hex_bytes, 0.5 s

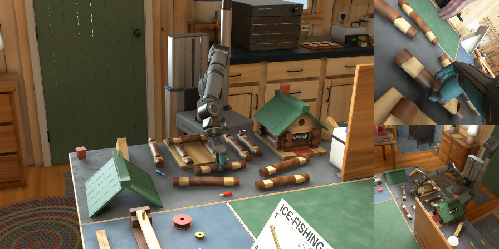R 128 752 1534, 0 100 0, 30 0 -95, 28, tips 13 19 104, 17 59 105, 4 60 105. Base. Camera 1573, 0 35 94, 100 0 0

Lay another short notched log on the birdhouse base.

74463A4F4800800800D728008008008008008008007F47FE800800800
